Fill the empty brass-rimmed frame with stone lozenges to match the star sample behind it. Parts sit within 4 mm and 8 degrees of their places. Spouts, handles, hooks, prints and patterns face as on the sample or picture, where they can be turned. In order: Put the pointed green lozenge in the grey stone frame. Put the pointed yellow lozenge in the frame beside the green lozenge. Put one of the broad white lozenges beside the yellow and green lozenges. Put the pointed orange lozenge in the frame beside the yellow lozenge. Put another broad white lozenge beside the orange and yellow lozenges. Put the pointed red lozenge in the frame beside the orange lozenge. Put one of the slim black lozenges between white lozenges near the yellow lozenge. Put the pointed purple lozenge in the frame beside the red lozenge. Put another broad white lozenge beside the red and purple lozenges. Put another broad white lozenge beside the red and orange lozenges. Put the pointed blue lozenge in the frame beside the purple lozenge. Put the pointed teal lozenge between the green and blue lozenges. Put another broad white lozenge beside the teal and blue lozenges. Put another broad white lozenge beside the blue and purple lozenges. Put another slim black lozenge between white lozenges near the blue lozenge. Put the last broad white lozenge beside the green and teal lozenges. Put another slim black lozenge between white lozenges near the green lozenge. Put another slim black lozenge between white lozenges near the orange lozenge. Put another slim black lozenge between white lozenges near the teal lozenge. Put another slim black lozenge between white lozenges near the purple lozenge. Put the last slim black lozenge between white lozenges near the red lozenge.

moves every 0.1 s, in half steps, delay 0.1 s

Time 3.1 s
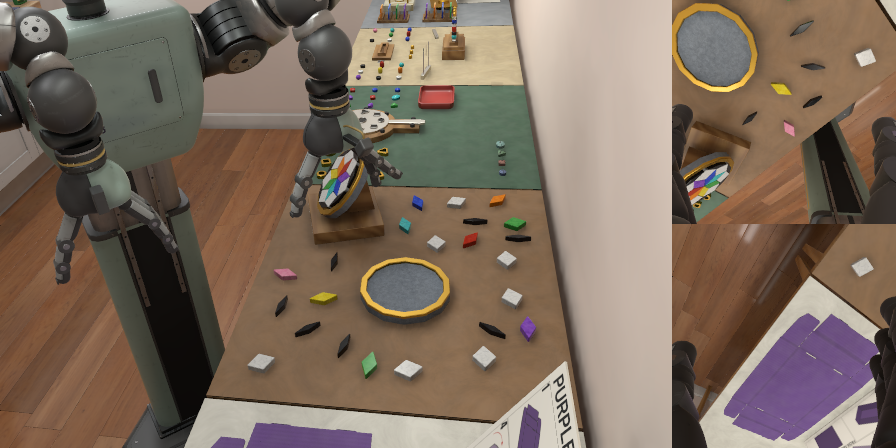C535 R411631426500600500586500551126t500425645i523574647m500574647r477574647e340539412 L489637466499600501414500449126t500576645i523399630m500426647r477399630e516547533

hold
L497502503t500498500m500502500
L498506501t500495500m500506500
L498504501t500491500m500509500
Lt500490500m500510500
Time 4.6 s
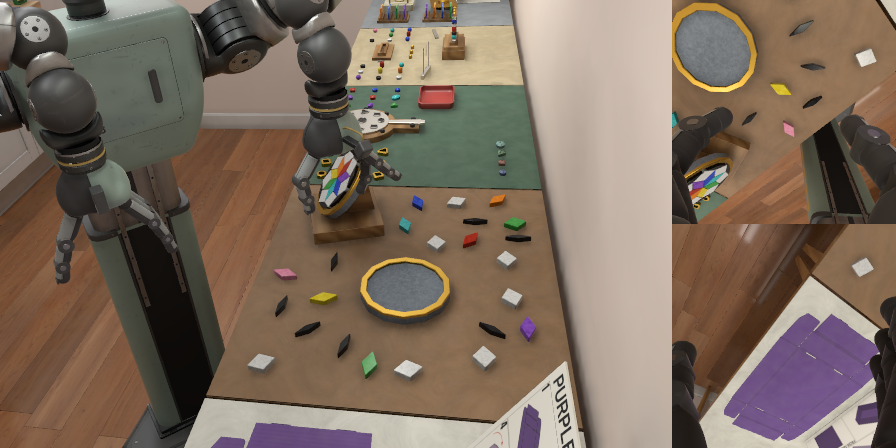C535 R411631426500600500586500551126t500425645i523574647m500574647r477574647e340539412 L489638467500600501414500449077t500550645i523399630m500456646r477399630e516547533

Lt500502500i500499499m500501499r500499499
Lt500500501
Lt500498500i500497497m500498500r500497497
L497500500t500486499i500499499m500517497r500499499
L499504496500502500500t500497500i500497497m500499500r500497497
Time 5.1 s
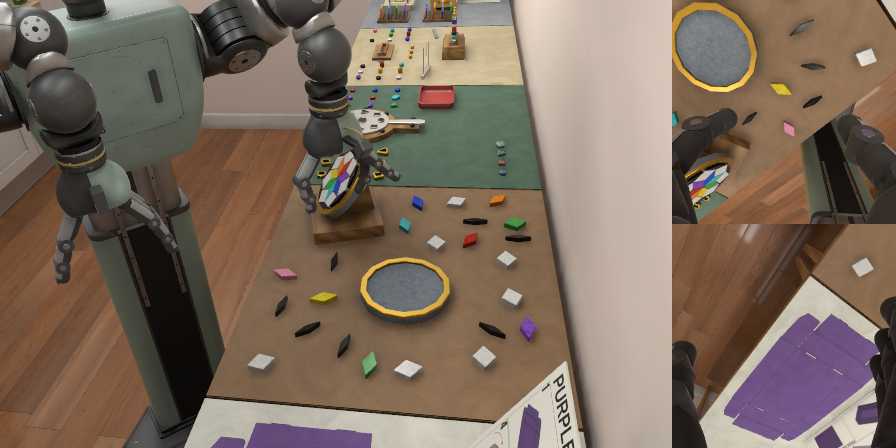C535 R411631426500600500586500551126t500425645i523574647m500574647r477574647e340539412 L489638467500600501414500449070t500547645i523400632m500459645r477400632e516547533

L503512485499504498500t500494500i500497498m500505499r500497498
L508522475499508498500t500503499i500496496m500489501r500496496e508520468
L511532466499512498500e510528458
L513544459499514498500i500498498r500498498e510534451
L513554456499516496500m500497500e509542444
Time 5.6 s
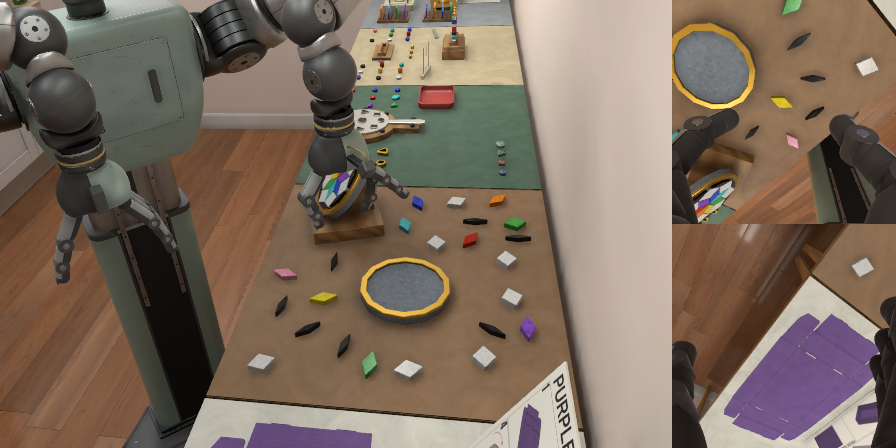C535 R411631426500600500586500551126t500425645i523574647m500574647r477574647e340539412 L492644460500600500411500455067t500543644i523398629m500459645r477398629e518551527

L514562453499516496500e511550443
L512570454499518496500e509556441
L510574458499518496500e509560447
L508578465499516496500e506566449
L506574472499514496500e502566455
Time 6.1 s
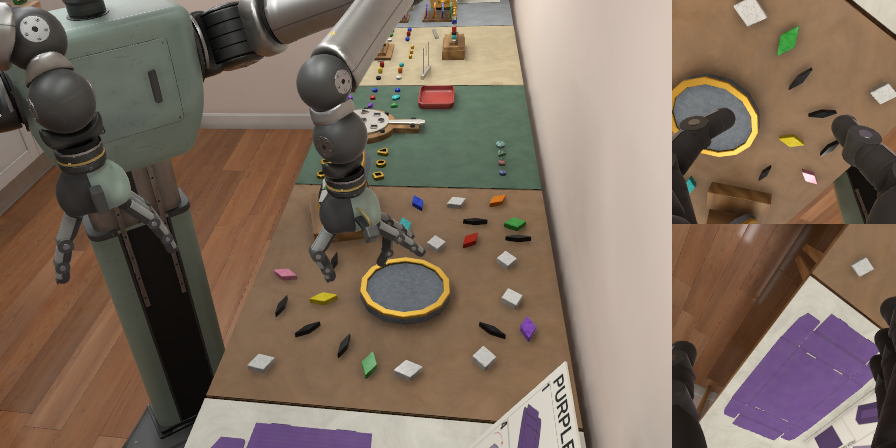C535 R411631426500600500586500551126t500425645i523574647m500574647r477574647e340539412 L496663448504600500405504470070t500544644i523397629m500457645r477397629e520565512

L504568479502514496500e501558463
L503560485502512496500e499550470
L501546492500510497500e499540480
L499530496e499530486
L497514500500502500500
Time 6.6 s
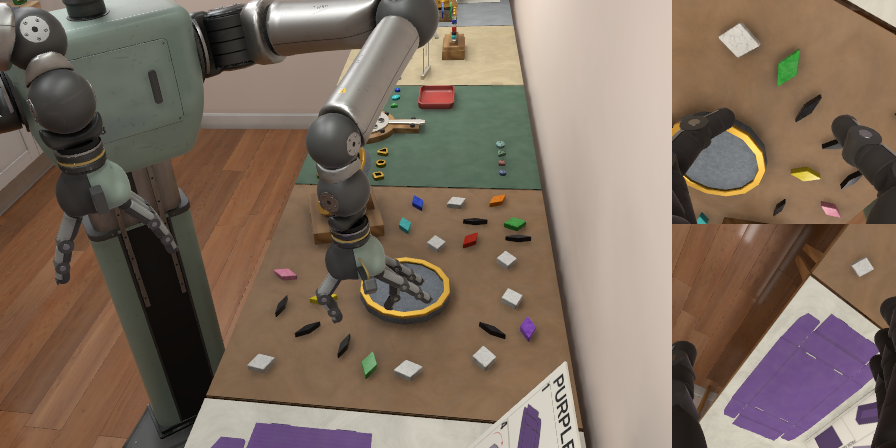C535 R411631426500600500586500551126t500425645i523574647m500574647r477574647e340539412 L497680443507600502402507481070t500544644i523397629m500457645r477397629e520579503

hold
hold
hold
L500514500t500497496m500503496e497500493
L503532500t500494491m500507491e494510487
L503552500499500498500t500491487m500509487e497524487
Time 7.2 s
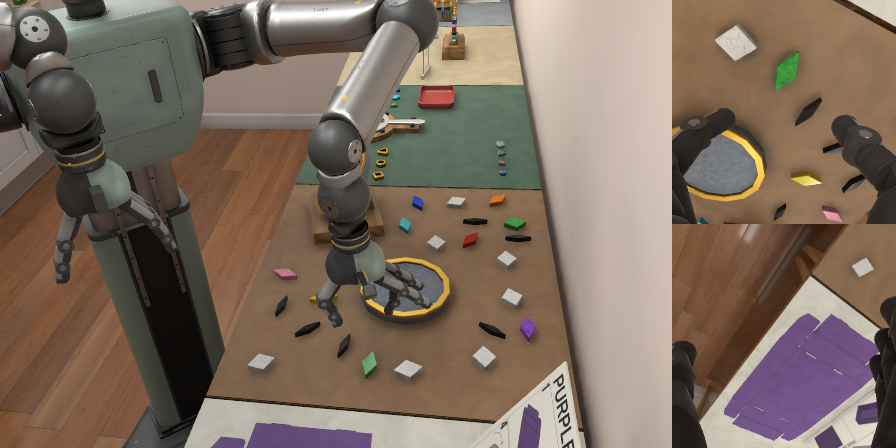C535 R411631426500600500586500551126t500425645i523574647m500574647r477574647e340539412 L497682443506600502402507482068t500544643i523397629m500458645r477397629e520581502

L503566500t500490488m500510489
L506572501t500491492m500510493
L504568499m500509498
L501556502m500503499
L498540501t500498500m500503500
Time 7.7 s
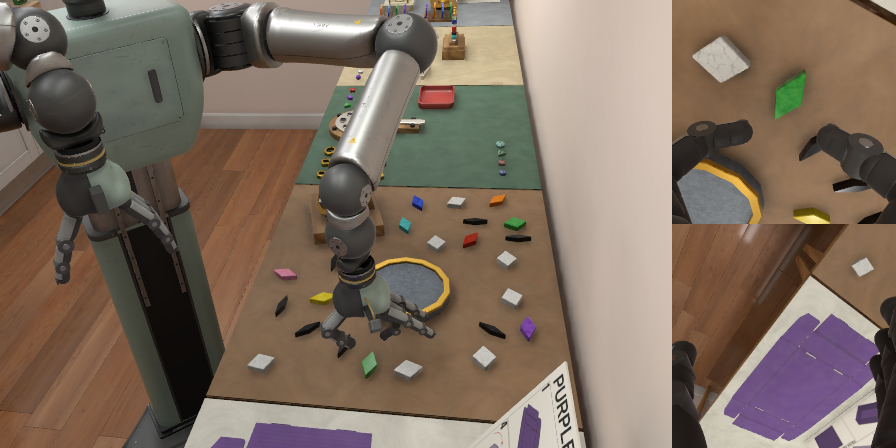C535 R411631426500600500586500551126t500425645i523574647m500574647r477574647e340539412 L499699442507600502402507482039t500530629i523397629m500473631r477397629e519590498

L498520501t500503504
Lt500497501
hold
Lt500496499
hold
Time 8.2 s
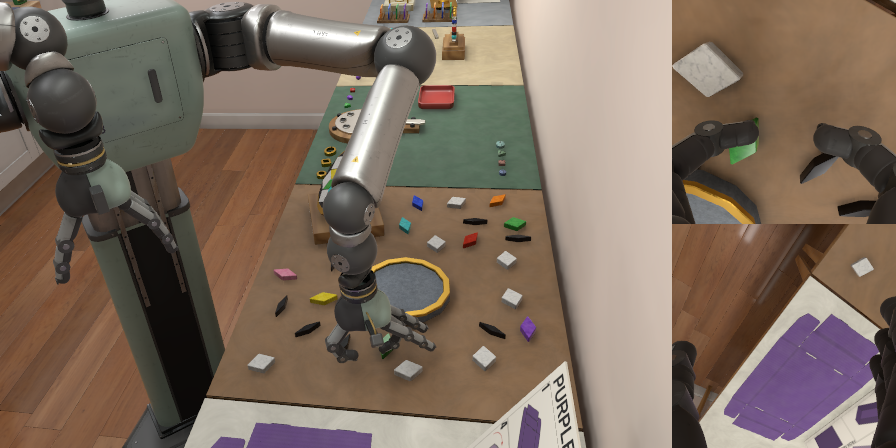C535 R411631426500600500586500551126t500425645i523574647m500574647r477574647e340539412 L499705442507600501402507482035t500528629i523397629m500476631r477397629e519593498

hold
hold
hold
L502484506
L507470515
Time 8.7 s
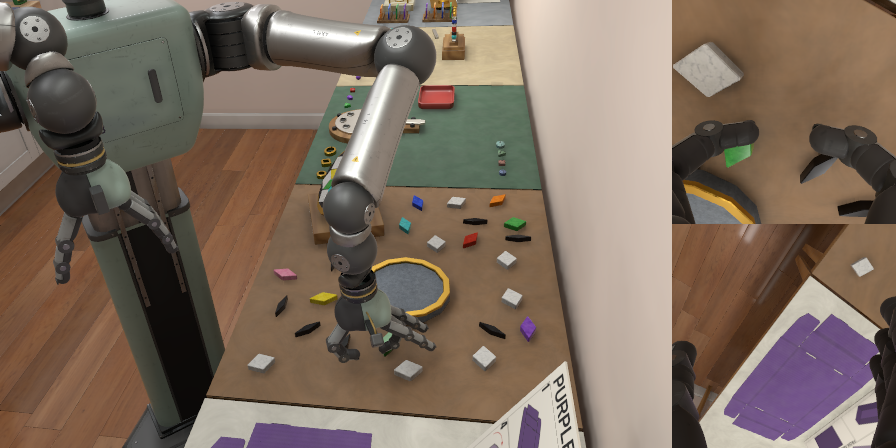C535 R411631426500600500586500551126t500425645i523574647m500574647r477574647e340539412 L499705442507600501402507482033t500526629i523397629m500476631r477397629e519593498

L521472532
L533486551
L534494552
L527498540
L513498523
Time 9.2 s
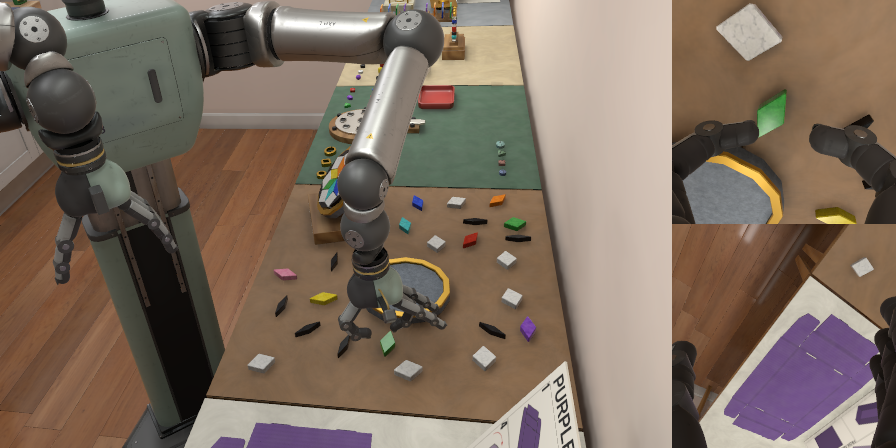C535 R411631426500600500586500551126t500425645i523574647m500574647r477574647e340539411 L505700451507600501402507482032t500526629i523397629m500476631r477397629e524590508

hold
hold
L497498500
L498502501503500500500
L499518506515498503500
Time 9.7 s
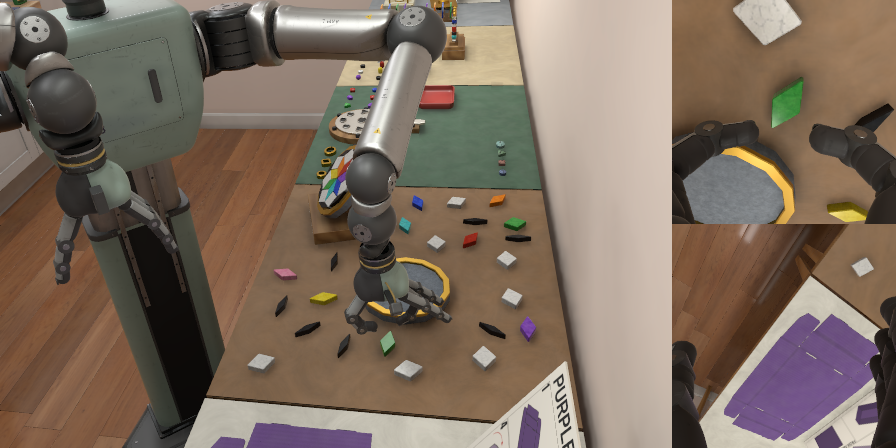C535 R411631426500600500586500551126t500425645i523574647m500574647r477574647e340539412 L507700454507600501402507482032t500526629i523397629m500476631r477397629e525590511

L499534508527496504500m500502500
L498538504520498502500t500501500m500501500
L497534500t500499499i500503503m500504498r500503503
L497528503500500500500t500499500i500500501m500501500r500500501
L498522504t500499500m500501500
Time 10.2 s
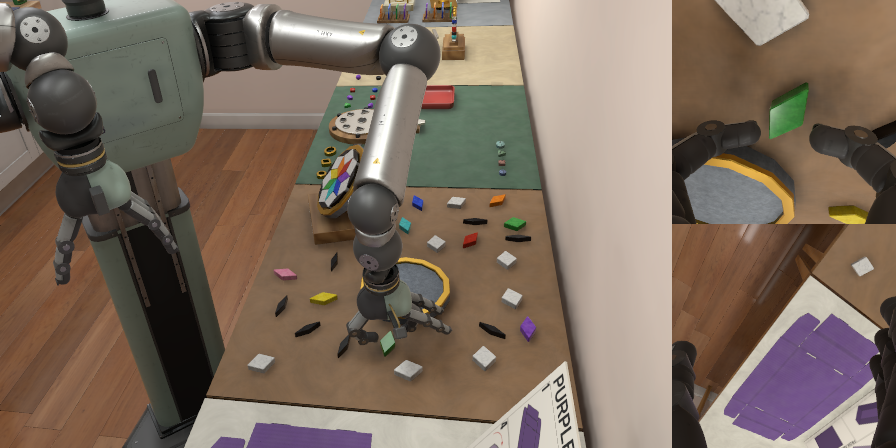C535 R411631426500600500586500551126t500425645i523574647m500574647r477574647e340539411 L507708455505599515402507481031t500526629i523397629m500477630r477397629e521595502

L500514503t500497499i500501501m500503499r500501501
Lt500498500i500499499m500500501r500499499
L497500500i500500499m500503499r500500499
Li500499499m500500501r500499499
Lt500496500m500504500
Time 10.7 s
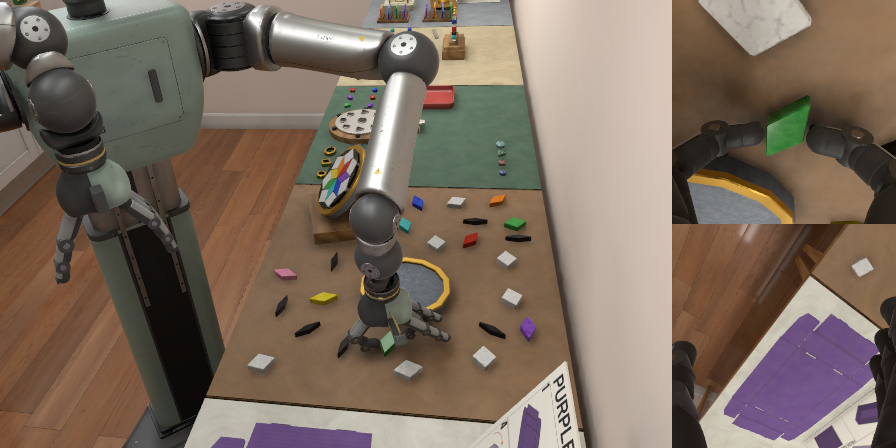C535 R411631426500600500586500551126t500425645i523574647m500574647r477574647e340539412 L507712455505599515402507481027t500524629i523399631m500479630r477399631e521597501

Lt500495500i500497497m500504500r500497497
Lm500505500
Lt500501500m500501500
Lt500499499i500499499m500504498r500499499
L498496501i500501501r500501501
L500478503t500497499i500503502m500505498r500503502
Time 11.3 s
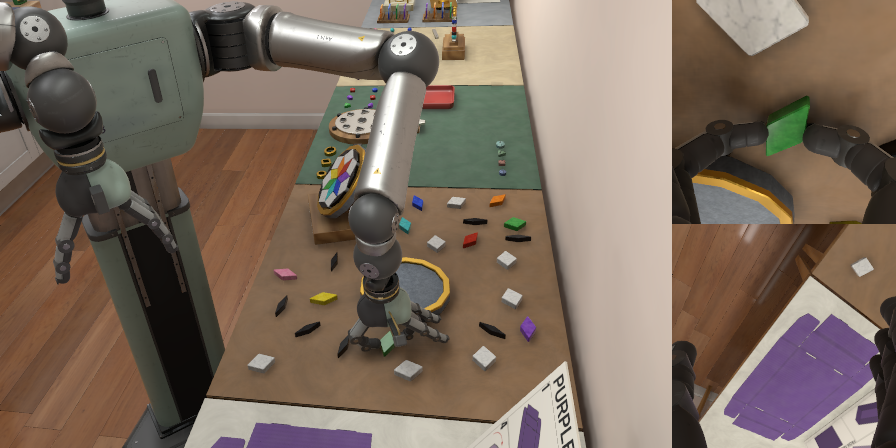C535 R411631426500600500586500551126t500425645i523574647m500574647r477574647e340539412 L507712455505599515402507481022t500522629i523401632m500482631r477401632e521597501

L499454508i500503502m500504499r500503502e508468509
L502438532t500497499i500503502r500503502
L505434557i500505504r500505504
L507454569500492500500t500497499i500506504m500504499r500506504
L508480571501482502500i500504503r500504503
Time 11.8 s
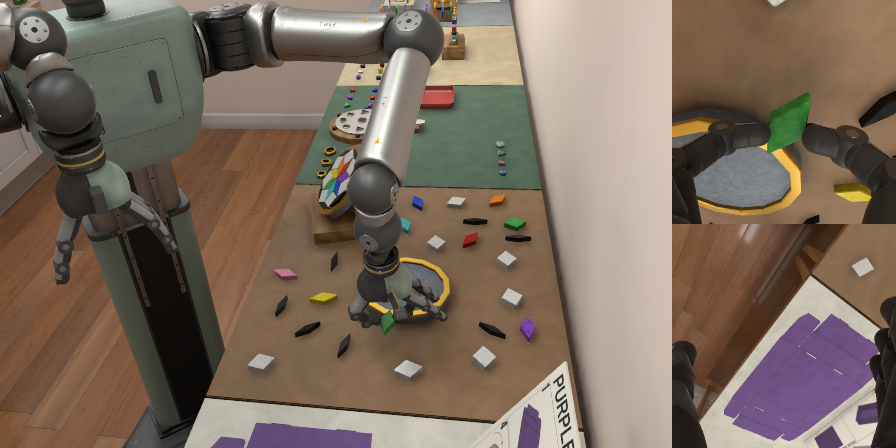C535 R411631426500600500586500551126t500425645i523574647m500574647r477574647e340539412 L508700461505599514402507481020t500521629i523406636m500484630r477406636e524589509

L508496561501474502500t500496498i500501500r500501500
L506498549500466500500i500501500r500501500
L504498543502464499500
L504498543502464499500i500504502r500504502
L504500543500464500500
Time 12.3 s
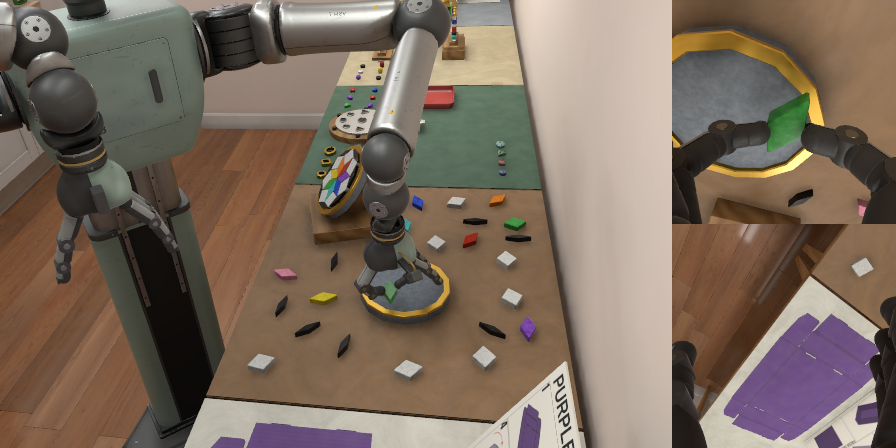C535 R411631426500600500586500551126t500425645i523574647m500574647r477574647e340539412 L510698477501599515410507457019t500520629i523411639m500483631r477411639e528589525

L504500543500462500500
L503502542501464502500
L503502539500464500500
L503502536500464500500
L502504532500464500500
